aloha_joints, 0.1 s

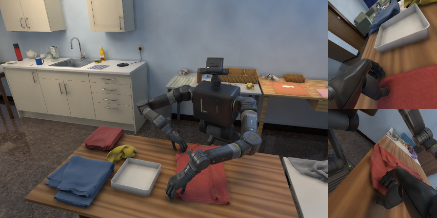R joints 75 47 -73 114 105 -65 -49, 379 -77 17, -3 8 -100, -29 95 9, 37, tips 15 21 124, 21 73 125, 4 73 125, -13 73 122, -28 76 109. L joints 86 23 -74 57 81 -55 -12, 697 107 16, 1 -1 -100, -74 67 -2, 37, tips 15 -21 124, 21 -72 125, 4 -73 125, -13 -73 122, -28 -75 109. Torso joints 182. Base. Camera 1368 535 843, -73 -54 -42, -59 81 -2
[1.499, 0.402, -1.292, 0.994, 1.418, -0.953, -0.216, 0.38, 0.015, -0.021, 0.124, 0.021, -0.072, 0.125, 0.004, -0.073, 0.125, -0.013, -0.073, 0.122, -0.028, -0.075, 0.109, 1.316, 0.821, -1.281, 1.983, 1.833, -1.139, -0.854, 0.38, 0.015, 0.021, 0.124, 0.021, 0.073, 0.125, 0.004, 0.073, 0.125, -0.013, 0.073, 0.122, -0.028, 0.076, 0.109, 0.182, 0.000, 0.000, 0.000]

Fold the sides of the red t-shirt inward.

[1.494, 0.408, -1.293, 1.003, 1.415, -0.948, -0.213, 0.36, 0.016, -0.025, 0.124, 0.021, -0.070, 0.125, 0.004, -0.072, 0.125, -0.013, -0.068, 0.122, -0.028, -0.070, 0.109, 1.306, 0.821, -1.281, 1.979, 1.834, -1.131, -0.865, 0.35, 0.015, 0.026, 0.124, 0.021, 0.070, 0.125, 0.004, 0.073, 0.125, -0.013, 0.068, 0.122, -0.027, 0.071, 0.109, 0.181, 0.000, 0.000, 0.000]
